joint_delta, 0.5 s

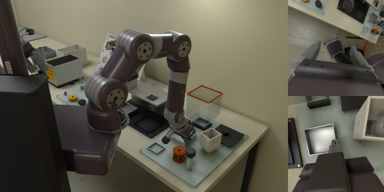R joints 47 43 45 97 -10 -35 -2, 339 -459 29, 40 -29 -87, -59 -81 0, 2. L joints 19 10 -4 133 38 45 105, 367 190 338, 17 -40 -90, -49 -83 27, 94. Torso joints 774. Base. Camera -637 -394 792, 87 11 -49, 12 -99 -2

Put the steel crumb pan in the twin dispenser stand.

R484442500548512509505498 L501500500500500501499500 B500500500
